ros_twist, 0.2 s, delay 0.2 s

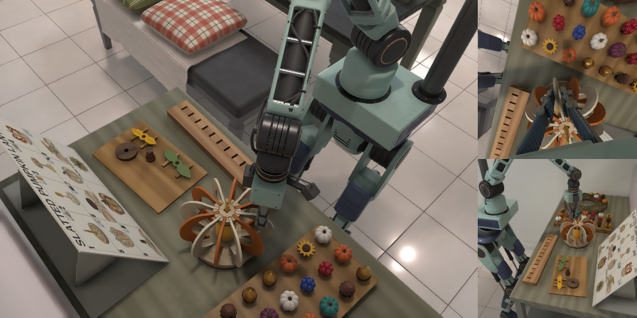R 498 93 129, 0 0 -100, 82 57 0, 16. Base. Camera 888 368 939, -45 -42 -79, -73 68 6

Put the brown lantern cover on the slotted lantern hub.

twist: {linear: {x: 0.007, y: -0.051, z: 0.150}, angular: {x: -0.01, y: -0.01, z: -0.13}}
gripper: {position: 0.056}
cmd_vel: {linear: {x: 0.000, y: 0.000}, angular: {z: 0.00}}
